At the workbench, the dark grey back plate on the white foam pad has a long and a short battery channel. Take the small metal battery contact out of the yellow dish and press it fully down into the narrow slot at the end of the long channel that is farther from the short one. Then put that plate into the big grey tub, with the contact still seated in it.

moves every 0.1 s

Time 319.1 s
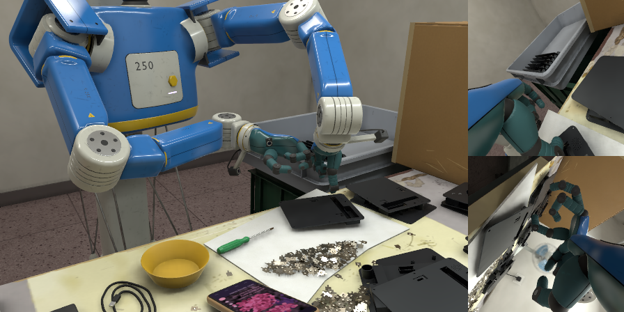C519 R527574444519518404598486517005t518532607i518562608m506543574e433562431 L549591466508599507511506401039t515490615i515416615m506456574e537504507

hold
hold
hold
hold
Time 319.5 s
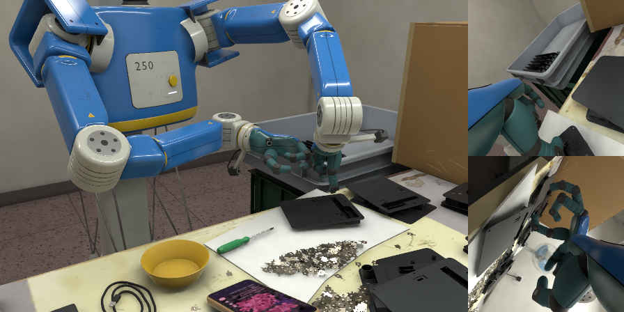C519 R527574444519518404598486517005t518532607i518562608m506543574e433562431 L549591466508599507511506401039t515490615i515416615m506456574e537504507

L499500501
L500501501
L500502501
L500501500
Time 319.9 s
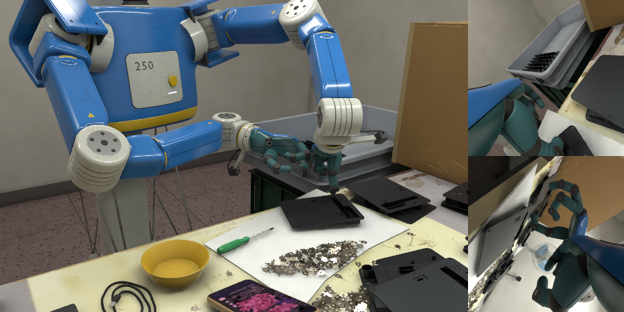C519 R527574444519518404598486517005t518532607i518562608m506543574e433562431 L549592466508599507511506401039t515490615i515416615m506456574e537505507

L500501500
L500501501
hold
L499500501
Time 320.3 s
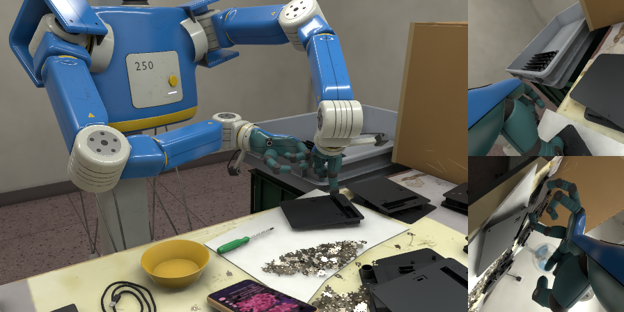C519 R527574444519518404598486517005t518532607i518562608m506543574e433562431 L549593466508599507511506401039t515490615i515416615m506456574e537506506

hold
hold
hold
hold
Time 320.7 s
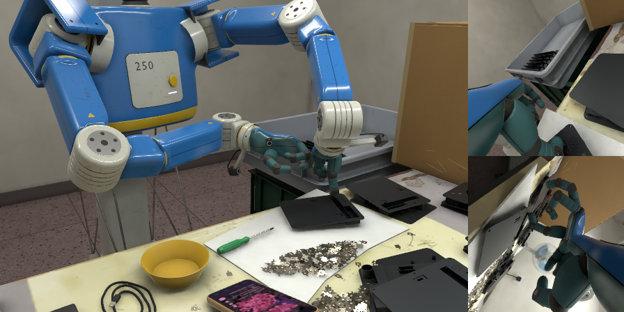C519 R527574444519518404598486517005t518532607i518562608m506543574e433562431 L549593466508599507511506401039t515490615i515416615m506456574e537506506

hold
hold
hold
hold
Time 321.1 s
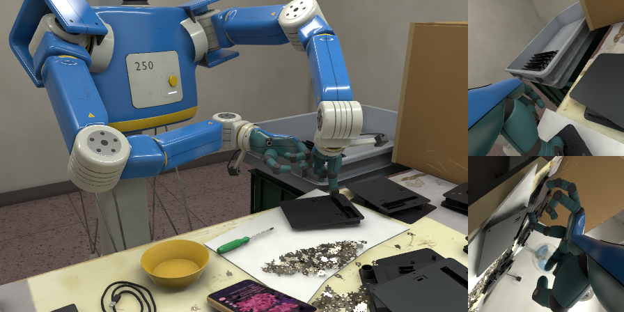C519 R527574444519518404598486517005t518532607i518562608m506543574e433562431 L549593466508599507511506401039t515490615i515416615m506456574e537506506

hold
hold
hold
hold
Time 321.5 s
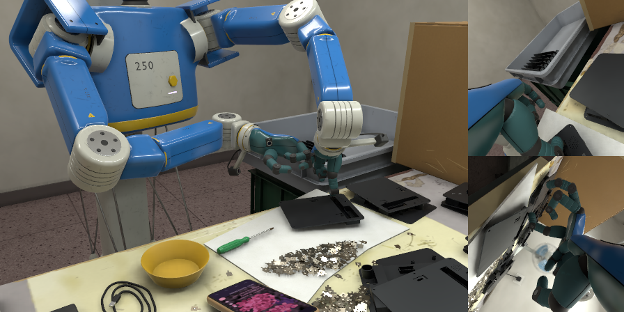C519 R527574444519518404598486517005t518532607i518562608m506543574e433562431 L549593466508599507511506401039t515490615i515416615m506456574e537506506

hold
hold
hold
hold
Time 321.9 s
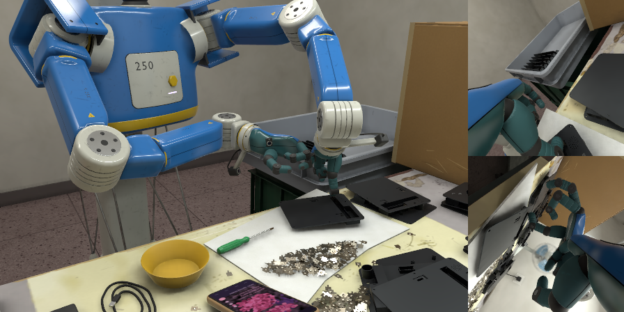C519 R527574444519518404598486517005t518532607i518562608m506543574e433562431 L549593466508599507511506401039t515490615i515416615m506456574e537506506

hold
hold
hold
hold
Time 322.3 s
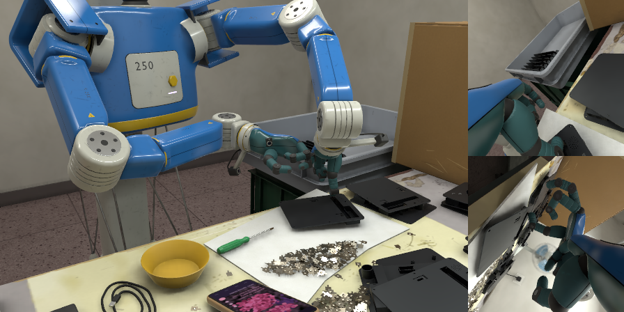C519 R527574444519518404598486517005t518532607i518562608m506543574e433562431 L549593466508599507511506401039t515490615i515416615m506456574e537506506

hold
hold
hold
L500499501
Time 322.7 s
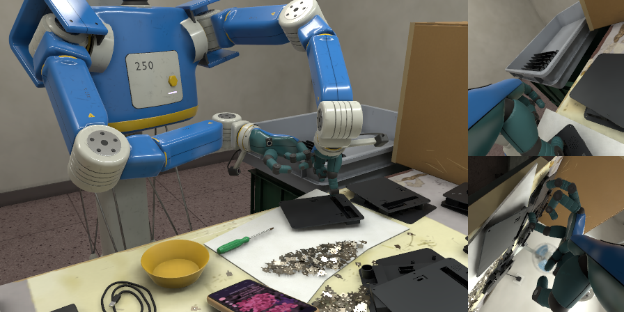C519 R527574444519518404598486517005t518532607i518562608m506543574e433562431 L549593466508599507511506401039t515490615i515416615m506456574e537506506

hold
hold
L499500501
hold
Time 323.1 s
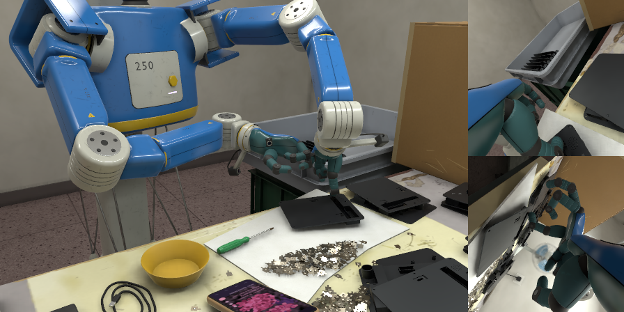C519 R527574444519518404598486517005t518532607i518562608m506543574e433562431 L549593466508599507511506401039t515490615i515416615m506456574e537506506

L499500501
hold
L499500501t498500500
hold
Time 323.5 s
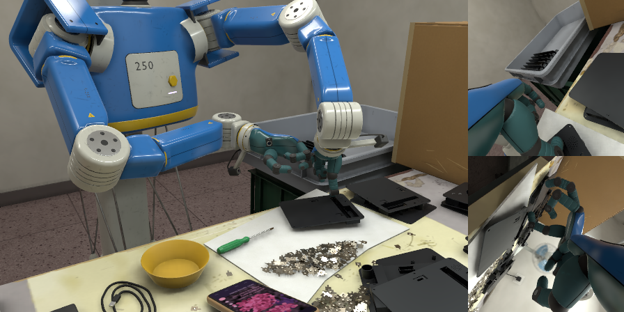C519 R527574444519518404598486517005t518532607i518562608m506543574e433562431 L549594466508599507511506401039t515490615i515416615m506456574e537506506

L500500501t500501500
L500500501t501500500
hold
Lt501500500
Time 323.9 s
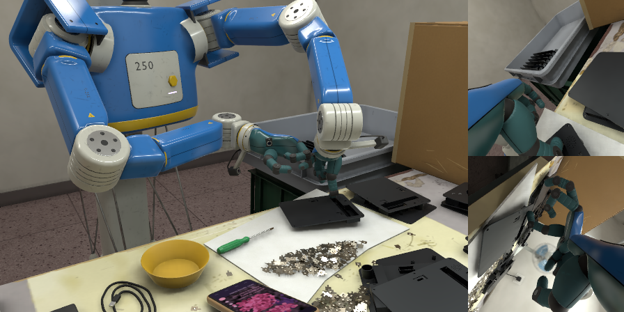C519 R527574444519518404598486517005t518532607i518562608m506543574e433562431 L549594466508599507511506401039t515490615i515416615m506456574e537507506

hold
hold
hold
hold
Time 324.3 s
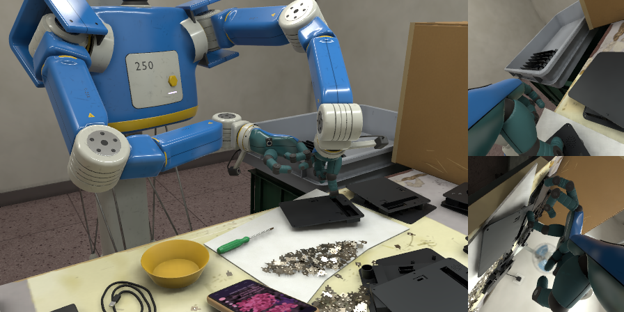C519 R527574444519518404598486517005t518532607i518562608m506543574e433562431 L549594466508599507511506401039t515490615i515416615m506456574e537507506

hold
hold
hold
hold
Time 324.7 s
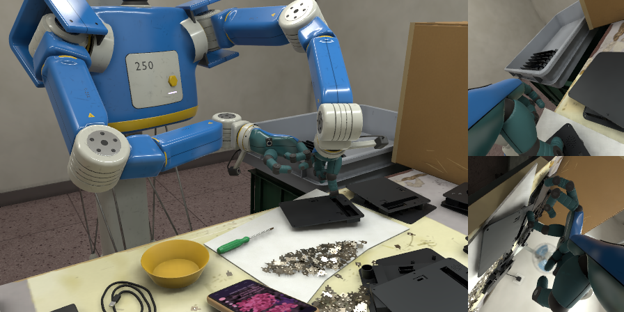C519 R527574444519518404598486517005t518532607i518562608m506543574e433562431 L549594466508599507511506401039t515490615i515416615m506456574e537507506

hold
hold
hold
hold
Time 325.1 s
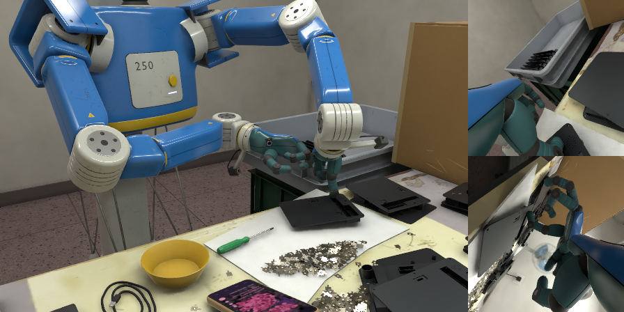C519 R527574444519518404598486517005t518532607i518562608m506543574e433562431 L549594466508599507511506401039t515490615i515416615m506456574e537507506

hold
hold
hold
hold
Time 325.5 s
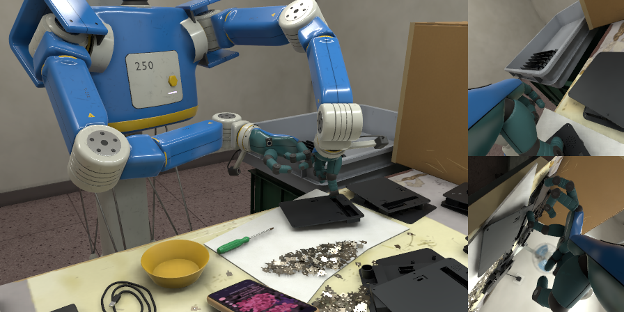C519 R527574444519518404598486517005t518532607i518562608m506543574e433562431 L549594466508599507511506401039t515490615i515416615m506456574e537507506

Lt501499500
hold
hold
hold
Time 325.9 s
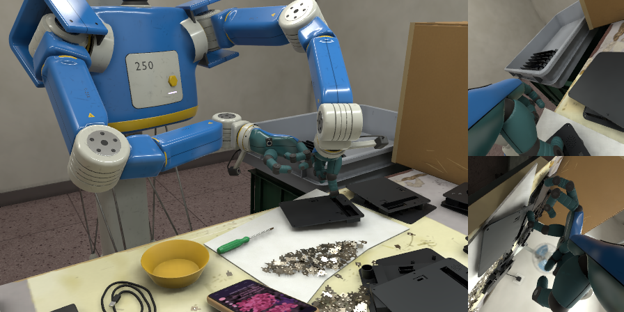C519 R527574444519518404598486517005t518532607i518562608m506543574e433562431 L549594466508599507511506401039t515490615i515416615m506456574e537507506

hold
hold
hold
hold
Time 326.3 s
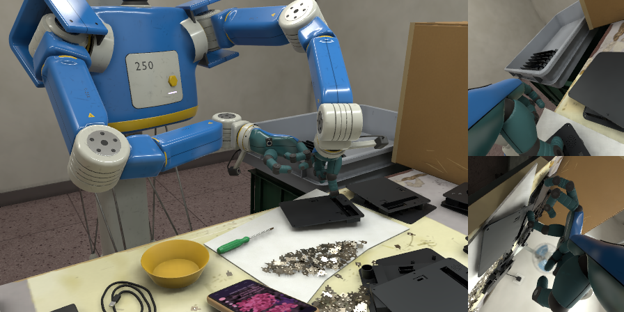C519 R527574444519518404598486517005t518532607i518562608m506543574e433562431 L549594466508599507511506401039t516490615i515416615m506456574e537507506

hold
hold
Lt499500500
hold
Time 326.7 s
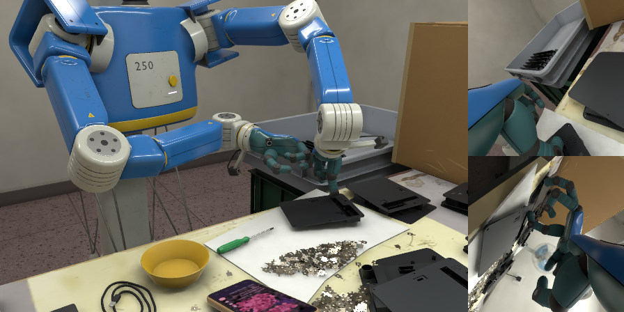C519 R527574444519518404598486517005t518532607i518562608m506543574e433562431 L549594466508599507511506401039t515490615i515416615m506456574e537507506

hold
hold
hold
hold
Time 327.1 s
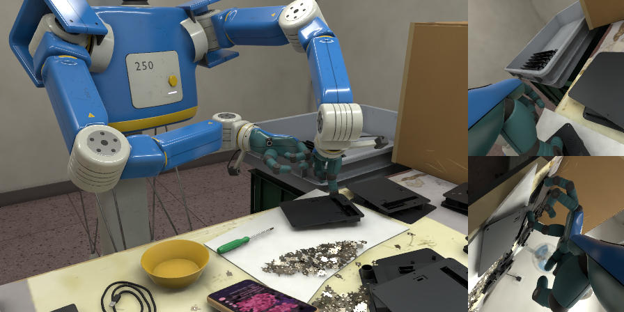C519 R527574444519518404598486517005t518532607i518562608m506543574e433562431 L549594466508599507511506401039t515490615i515416615m506456574e537507506

hold
Lt500501500
hold
hold
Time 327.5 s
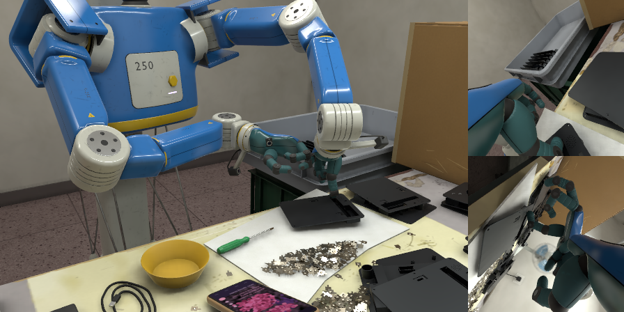C519 R527574444519518404598486517005t518532607i518562608m506543574e433562431 L549594466508599507511506401039t515491615i515416615m506456574e537507506

Lt501500500
hold
hold
hold
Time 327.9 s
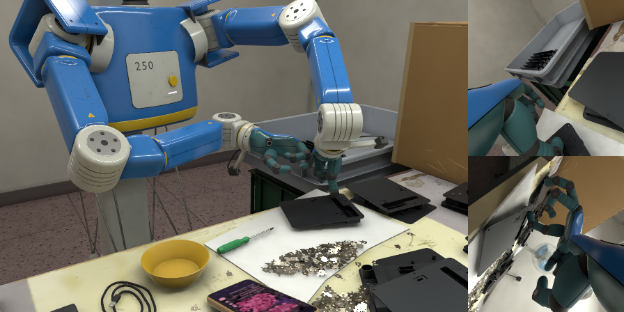C519 R527574444519518404598486517005t518532607i518562608m506543574e433562431 L549594466508599507511506401039t516491615i515416615m506456574e537507506

hold
Lt500499500
hold
hold
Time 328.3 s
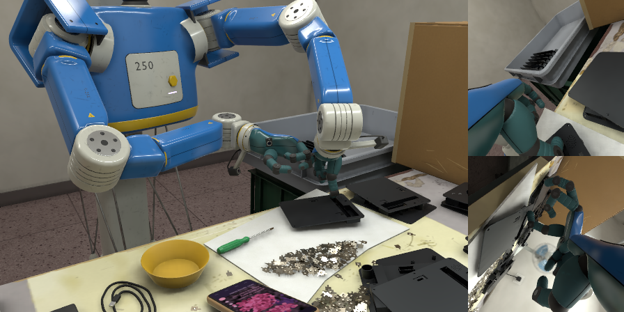C519 R527574444519518404598486517005t518532607i518562608m506543574e433562431 L549594466508599507511506401039t516490615i515416615m506456574e537507506

hold
hold
Lt499500500
hold
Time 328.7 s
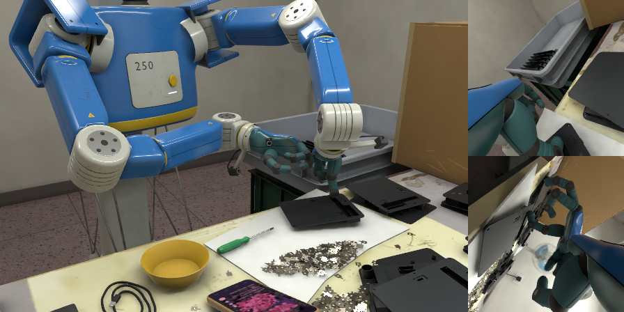C519 R527574444519518404598486517005t518532607i518562608m506543574e433562431 L549594466508599507511506401039t515490615i515416615m506456574e537507506

hold
hold
hold
hold
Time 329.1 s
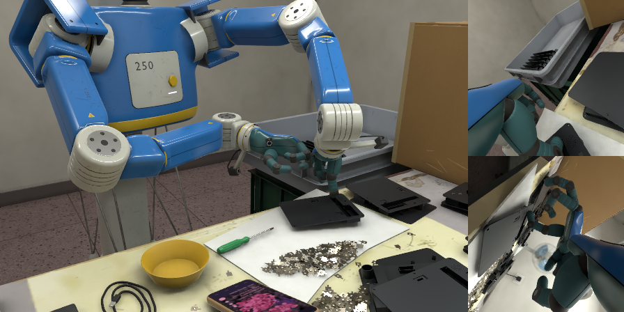C519 R527574444519518404598486517005t518532607i518562608m506543574e433562431 L549594466508599507511506401039t515490615i515416615m506456574e537507506

hold
hold
hold
hold
